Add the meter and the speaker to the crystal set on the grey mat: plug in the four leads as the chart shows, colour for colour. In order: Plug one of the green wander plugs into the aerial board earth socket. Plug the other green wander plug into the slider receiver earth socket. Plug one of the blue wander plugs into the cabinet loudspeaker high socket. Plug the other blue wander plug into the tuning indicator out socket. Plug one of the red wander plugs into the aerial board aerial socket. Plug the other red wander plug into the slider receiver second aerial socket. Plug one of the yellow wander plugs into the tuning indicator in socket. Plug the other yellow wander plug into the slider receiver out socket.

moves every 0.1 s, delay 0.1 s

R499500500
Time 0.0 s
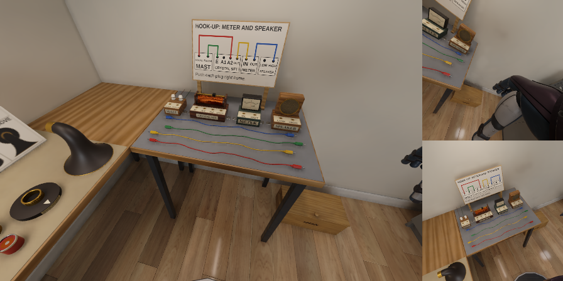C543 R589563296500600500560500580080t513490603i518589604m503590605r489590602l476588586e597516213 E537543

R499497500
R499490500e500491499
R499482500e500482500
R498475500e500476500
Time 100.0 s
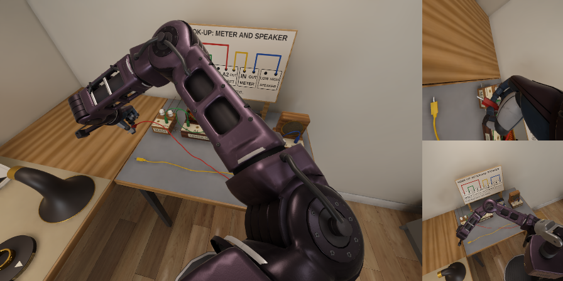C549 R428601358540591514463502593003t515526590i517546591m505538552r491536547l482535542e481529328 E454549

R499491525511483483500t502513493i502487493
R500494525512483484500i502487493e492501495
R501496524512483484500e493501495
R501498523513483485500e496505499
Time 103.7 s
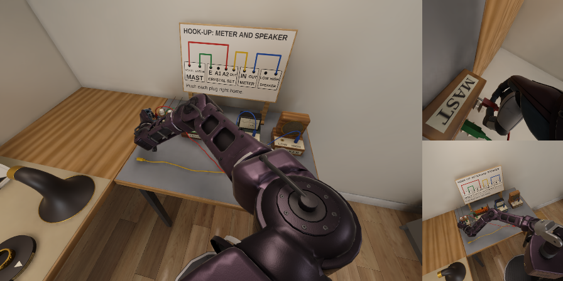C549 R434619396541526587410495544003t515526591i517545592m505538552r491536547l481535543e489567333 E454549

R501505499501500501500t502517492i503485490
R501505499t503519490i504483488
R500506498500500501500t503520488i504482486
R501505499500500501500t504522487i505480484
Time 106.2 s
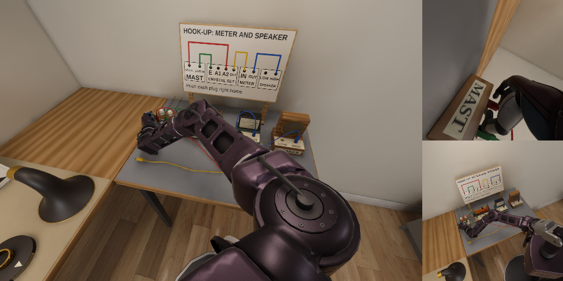C549 R434623395540526588411489544014t514521591i514559592m505537560r491535553l482534547e489571332 E454549

R489487477m500500501l500500501
R490481473498499499500l500500501
R495471472495496498500l500500501e510473510
R506461475491492496500r500499501e524458516
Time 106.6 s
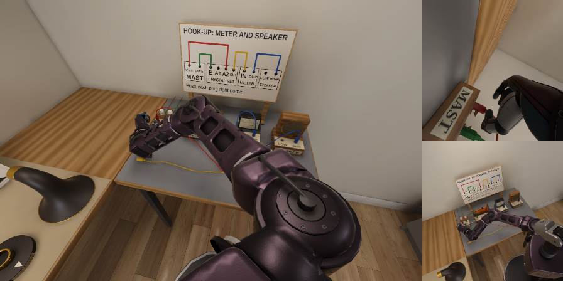C549 R430618387539526588410490543013t514521591i514558592m505537562r491535554l482534549e489567333 E454549

R517453479486489493500e542451519
R526451481482487492500
R531455481479486492500
R535461479478487492500
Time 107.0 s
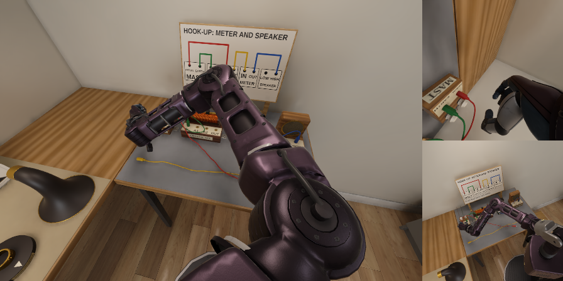C549 R435601378530539587405504531013t514521591i514558592m505537562r491534555l482534549e503550340 E454549

R538467477478487492500e559467498
R540473476477488492500
R542478475477489493500
R544483474476489493500
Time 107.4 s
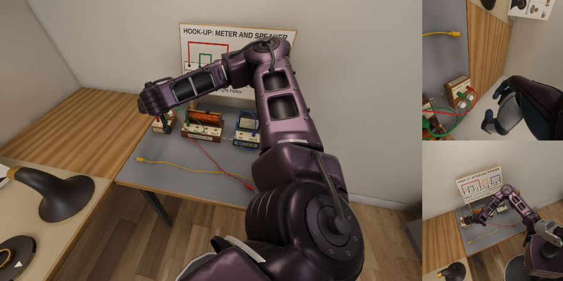C549 R449589369520561577403520509013t514521591i514558592m505537562r491534555l482534549e527537340 E454549

R547487473476489493500
R548491472475489494500
R549496470475489494500
R550501469475489494500
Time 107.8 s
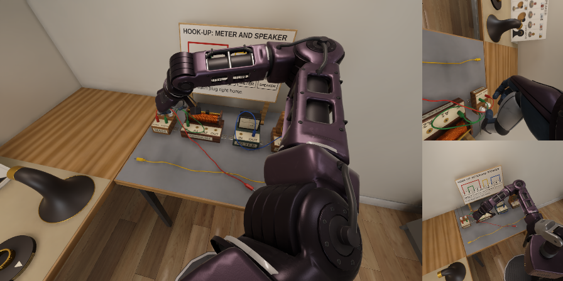C549 R470584357515583553406528483013t514521591i514558592m505537562r491534555l482534549e552539333 E454549

R551506469475489494500
R551511470476489494500
R551517470476488494500
R544520474479489495500
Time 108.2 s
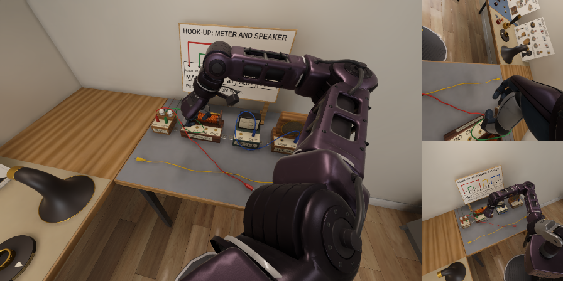C549 R488587346516594530411527462013t514521591i514558592m505537562r491534555l482534549e563546327 E454549

R531518481485491497500
R521515487489494497500
R517514489491495497500
R517514490492495498500
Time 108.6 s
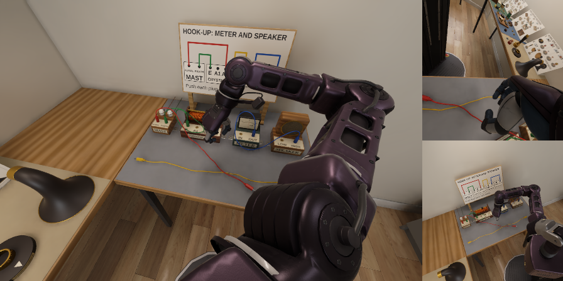C549 R502594337517598511419520446013t514521591i514558592m505537562r491534555l482534549e571553321 E454549

R519517489492494498500
R526530485489490497500
R531544481486487497500
R529551482487487498500
